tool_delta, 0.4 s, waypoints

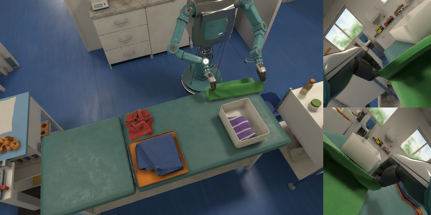R 320 1451 1100, 12 89 -43, 25 -45 -86, 0, tips 12 45 122, 22 52 125, 3 55 125. L 717 1451 1175, 13 89 -43, -25 45 86, 1, tips 7 -43 122, 16 -58 125, 3 -59 125. Base. Camera 2253, -6 84 54, 100 7 0

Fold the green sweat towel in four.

R499451497480500500500t507525487i498483491m501489495 L500547497520500499499t511474488i503521491m501511495 B500500500
